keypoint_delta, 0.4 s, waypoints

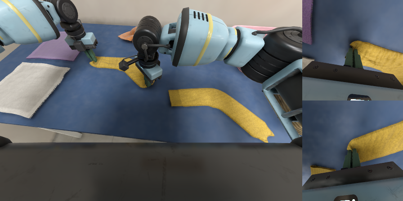R -15 362 290, -3 100 3, -57 -4 82, 2. L -304 361 450, 4 100 0, 100 -4 2, 3. Base. Head 0 61. Camera 376, 0 87 48, 100 0 0

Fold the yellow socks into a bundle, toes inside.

R497461503498500503503501496 L502461499504500501495500500 B500500500
